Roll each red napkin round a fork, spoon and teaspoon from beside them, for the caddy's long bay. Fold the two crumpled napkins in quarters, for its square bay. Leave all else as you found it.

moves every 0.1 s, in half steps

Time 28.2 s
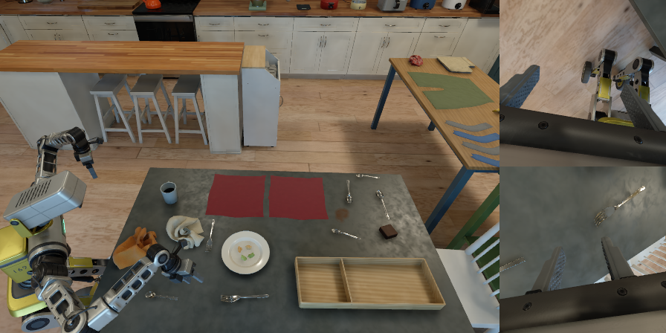C542 R445770382547588502587454481049e371735330 L299752518500600500549500413110e240731542

R541516499518532492500e506494510
R541516499518530492500e509496512
R540514497518530492500
R538516496518530494500
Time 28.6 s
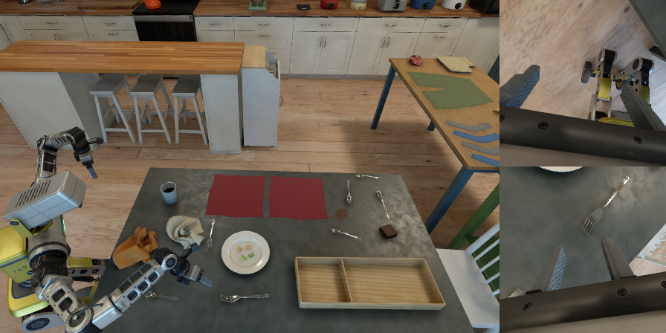C542 R453773382552585502578454458049e373735332 L299752518500600500549500413110e240731542

R539516499520530494500
R539516499520530492500
R540516497520530492500
R539518499522530493500
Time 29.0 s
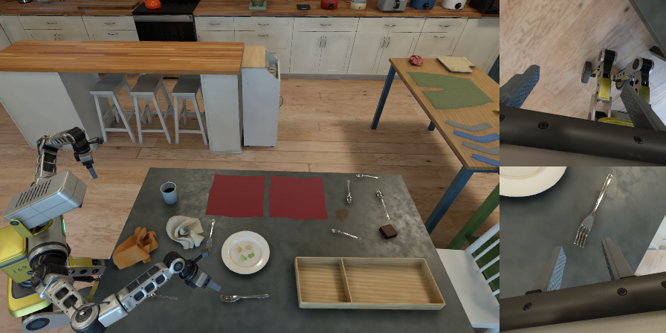C542 R463777381557582502561459432049e375736335 L299752518500600500549500413110e240731542

R539518499522528493500
R540518497522528493500
R540516497522528493500
R540518497522528493500
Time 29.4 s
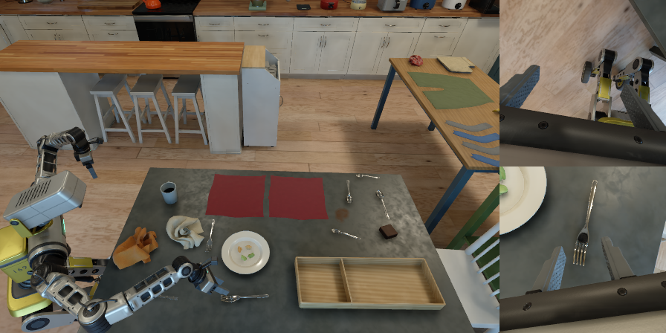C542 R472781381562578503542470414049e378738339 L299752518500600500549500413110e240731542

R539518499522528493500
R539518499524526493500
R537518498524526493500
R538520496524526493500
